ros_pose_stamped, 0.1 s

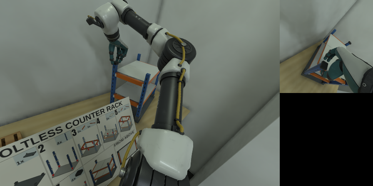R 354 -671 351, 0 -1 -100, -20 -98 1, 38, tips 15 20 124, 24 73 125, 6 74 125, -9 40 60, -21 38 55. Base. Head -76 29. Camera 112 -94 556, 10 -84 -53, -95 -24 19
pose: {position: {x: 0.3537, y: -0.6714, z: 0.3508}, orientation: {x: 0.995, y: -0.099, z: 0.001, w: 0.007}}
gripper: {position: 0.0380}
thumb: {thumb_x: 0.0147, thumb_y: 0.0203, thumb_z: 0.1241}
index: {index_x: 0.0238, index_y: 0.0729, index_z: 0.1250}
middle: {middle_x: 0.0057, middle_y: 0.0736, middle_z: 0.1251}
ring: {ring_x: -0.0095, ring_y: 0.0405, ring_z: 0.0604}
little: {little_x: -0.0209, little_y: 0.0377, little_z: 0.0552}
base: {forward: 0.0000, left: 0.0000, turn_left: 0.000}
head: {pan: -1.334, tilt: 0.513}

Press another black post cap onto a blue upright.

pose: {position: {x: 0.3538, y: -0.6714, z: 0.3502}, orientation: {x: 0.995, y: -0.098, z: 0.001, w: 0.007}}
gripper: {position: 0.0404}
thumb: {thumb_x: 0.0147, thumb_y: 0.0193, thumb_z: 0.1241}
index: {index_x: 0.0239, index_y: 0.0748, index_z: 0.1248}
middle: {middle_x: 0.0057, middle_y: 0.0741, middle_z: 0.1256}
ring: {ring_x: -0.0095, ring_y: 0.0405, ring_z: 0.0644}
little: {little_x: -0.0206, little_y: 0.0387, little_z: 0.0584}
